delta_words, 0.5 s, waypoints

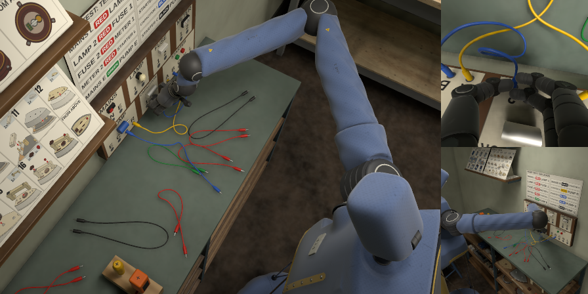R -142 1373 955, -41 84 35, -47 13 -88, 0, tips 0 -13 161, 15 11 161, -15 1 156. Base. Camera 1489, 6 87 48, 100 -7 0

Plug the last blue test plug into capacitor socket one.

R near 1 tipaway 0 open 22t500489498i500510499m500520503
